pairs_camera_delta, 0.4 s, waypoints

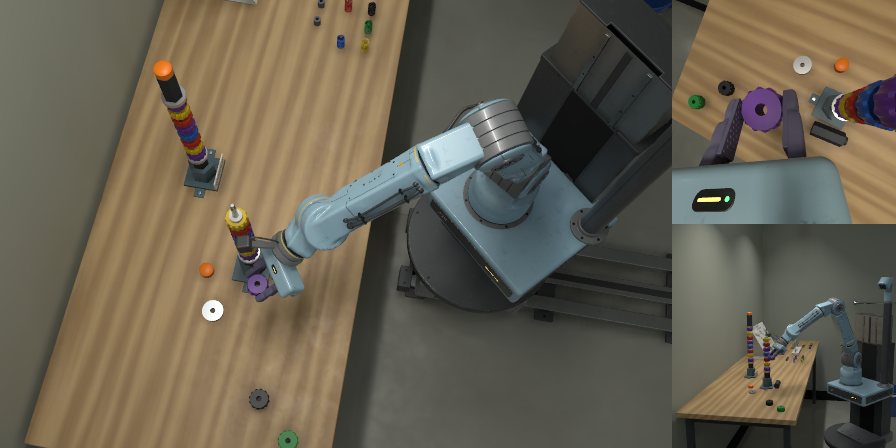R -156 96 1327, -69 52 51, -41 -86 32, 40. Base. Camera 2211, 1 -34 -94

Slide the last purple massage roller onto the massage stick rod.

position x=+42 y=-118 z=-74 rotation rx=+0.0 ry=-0.3 rz=-0.5 grip=-10 | base forward=+0 left=+0 turn_left=+0.0
